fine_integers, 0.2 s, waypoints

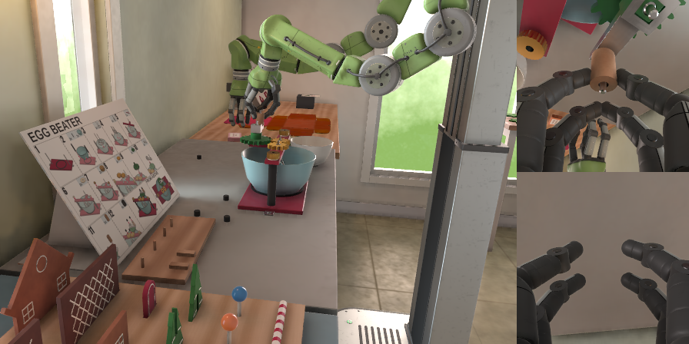R 591 -249 951, 0 0 -100, 12 99 0, 35, tips 18 -26 146, 18 26 147, -18 26 147, -18 -26 147. L 490 -10 1033, 21 -33 -92, 87 50 2, 16, tips 19 16 146, 18 -16 146, -18 -6 146, -18 4 146. Base. Camera 289 1304 1269, 14 -94 -31, -99 -16 3
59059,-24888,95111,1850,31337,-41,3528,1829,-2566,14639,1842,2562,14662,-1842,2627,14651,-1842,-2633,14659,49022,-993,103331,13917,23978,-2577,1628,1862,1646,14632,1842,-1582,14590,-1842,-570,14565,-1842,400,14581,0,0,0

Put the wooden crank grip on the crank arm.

59059,-24890,95107,1855,31337,-41,3505,1828,-2560,14641,1842,2522,14657,-1842,2577,14652,-1842,-2599,14656,49033,-978,103112,13914,23960,-2568,134,1863,-553,13570,1842,1517,13035,-1842,2242,12748,-1842,-2544,12636,-20,-13,0
